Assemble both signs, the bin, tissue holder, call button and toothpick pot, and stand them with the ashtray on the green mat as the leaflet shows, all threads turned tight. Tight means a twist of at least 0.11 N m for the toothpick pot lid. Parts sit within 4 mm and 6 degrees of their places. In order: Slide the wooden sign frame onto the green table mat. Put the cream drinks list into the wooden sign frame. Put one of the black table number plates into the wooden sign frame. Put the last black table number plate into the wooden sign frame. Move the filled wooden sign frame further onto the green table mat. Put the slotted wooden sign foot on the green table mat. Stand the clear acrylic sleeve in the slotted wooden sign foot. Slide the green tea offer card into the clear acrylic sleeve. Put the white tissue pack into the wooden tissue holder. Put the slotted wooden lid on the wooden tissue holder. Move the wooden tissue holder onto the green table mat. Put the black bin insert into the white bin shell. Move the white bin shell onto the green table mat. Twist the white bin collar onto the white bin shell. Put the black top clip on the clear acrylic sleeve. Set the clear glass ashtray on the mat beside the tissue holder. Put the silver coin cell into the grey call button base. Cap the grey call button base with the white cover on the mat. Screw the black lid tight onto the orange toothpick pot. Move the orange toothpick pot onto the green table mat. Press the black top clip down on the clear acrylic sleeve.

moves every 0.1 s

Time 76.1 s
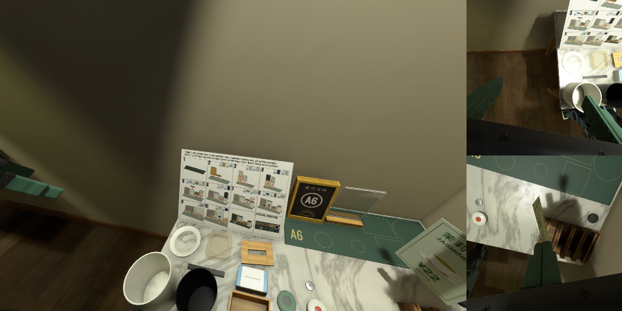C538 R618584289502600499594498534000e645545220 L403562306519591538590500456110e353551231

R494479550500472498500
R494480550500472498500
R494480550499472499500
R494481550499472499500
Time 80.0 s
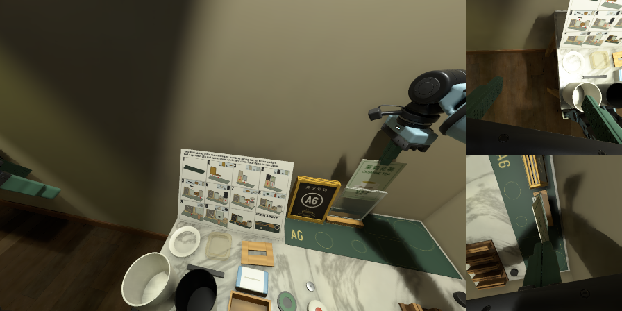C538 R611582344501600499517501599000e622541269 L403561306519591538590500456110e353551231

R501545500
R501544500
R500538500
R500530500
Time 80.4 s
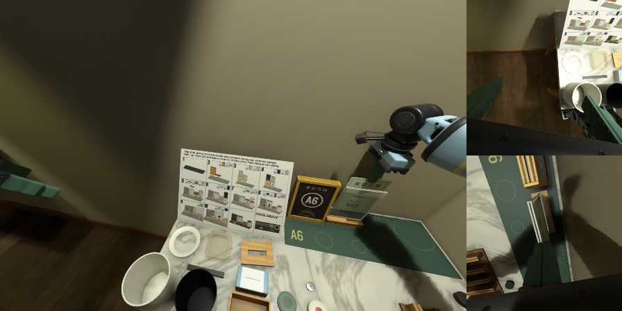C538 R611603344501600499517501599000e623550269 L403561306519591538590500456110e353550231

R500520500
R500513499e500502500
R500506500
R500502500
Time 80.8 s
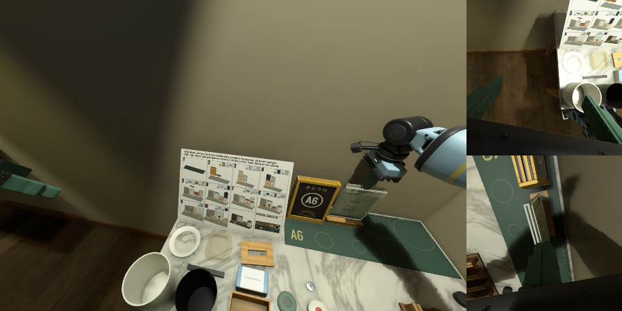C538 R612609344501600499517500599000e623552268 L403561306519591538590500456110e353550231

hold
hold
R500486500
R500472500
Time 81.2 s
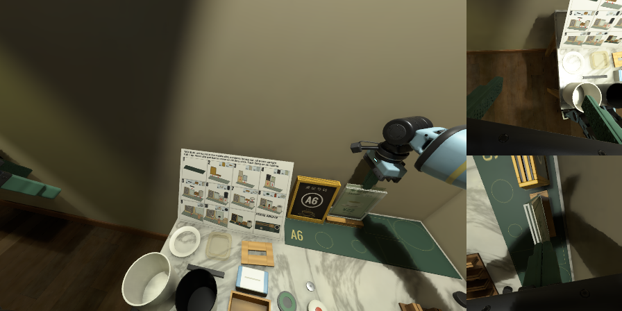C538 R612608344501600499517501599000e623551268 L403562306519591538590500456110e353550231

R500459500
R500454499
R499450500
R499450500e495476503
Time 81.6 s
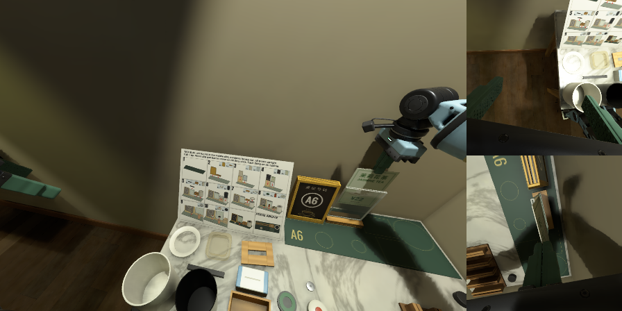C538 R611588344501600499517500599000e623544269 L403562306519591538590500456110e353551231

R498451499500500498500e494475503
R497452497501500496500e495477501
R496460497502500496500e496481501
R497470498501501497500
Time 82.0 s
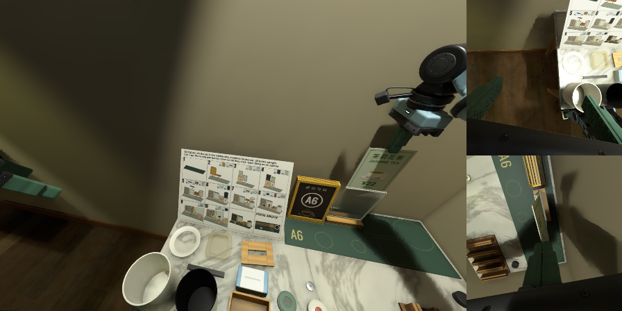C538 R610569344505600501517498599000e621535270 L403562306519591538590500456110e353551231

R499484499
hold
hold
hold
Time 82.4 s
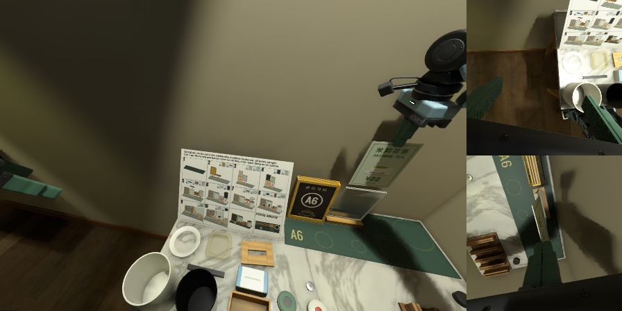C538 R610565343506600501518498598000e620533270 L403562306519591538590500456110e353551231

R499501497
R498502495
R499503496
R500502498
